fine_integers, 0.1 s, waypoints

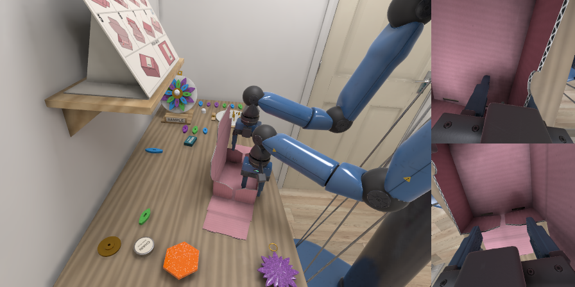R 468 -174 78, 0 0 -100, 100 -5 0, 79. L 421 -11 14, 3 0 -100, -100 5 -3, 46. Base. Camera 466 616 576, 13 -84 -53, -98 -20 7
46793,-17382,7789,-22726,-21659,8,7855,42101,-1083,1369,-21531,22588,-407,4600,0,0,0

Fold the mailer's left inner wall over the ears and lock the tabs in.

46523,-17424,5973,-22672,-21582,119,7949,42464,-1061,4487,-21706,22769,115,4653,-31,21,6
